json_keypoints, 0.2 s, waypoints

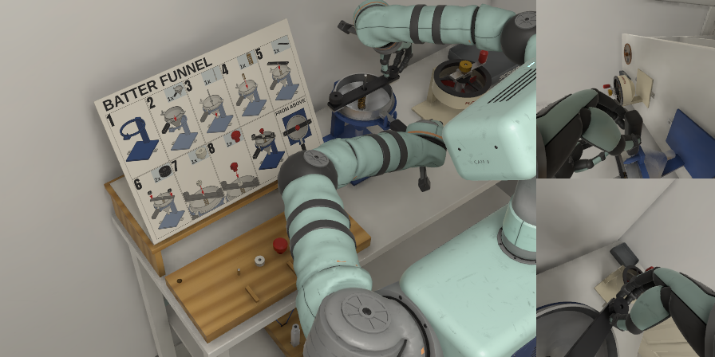R 598 -347 219, 0 1 -100, 11 -99 -1, 21, tips 12 22 104, 21 56 105, 6 56 105. L 444 -269 186, 71 0 -71, 0 100 0, 18, tips 11 -24 104, 17 -54 105, 2 -55 105. Base. Camera -239 542 1230, 55 -37 -75, -57 -82 -1
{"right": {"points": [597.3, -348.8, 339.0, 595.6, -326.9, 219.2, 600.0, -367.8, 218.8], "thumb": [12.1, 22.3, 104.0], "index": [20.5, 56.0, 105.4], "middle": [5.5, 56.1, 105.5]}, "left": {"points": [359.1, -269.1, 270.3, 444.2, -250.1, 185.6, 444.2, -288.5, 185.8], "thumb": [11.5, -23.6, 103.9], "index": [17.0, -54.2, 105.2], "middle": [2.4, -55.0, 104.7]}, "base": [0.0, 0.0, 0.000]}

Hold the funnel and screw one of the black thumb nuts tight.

{"right": {"points": [597.7, -346.5, 339.8, 597.2, -324.7, 219.8, 598.8, -367.3, 219.7], "thumb": [12.1, 21.3, 104.0], "index": [20.4, 56.7, 105.5], "middle": [5.5, 58.1, 105.5]}, "left": {"points": [359.7, -268.6, 270.7, 444.8, -256.9, 186.1, 444.8, -280.6, 186.1], "thumb": [13.0, -47.7, 94.9], "index": [16.7, -38.0, 99.3], "middle": [3.0, -46.9, 101.7]}, "base": [0.0, 0.1, 0.000]}
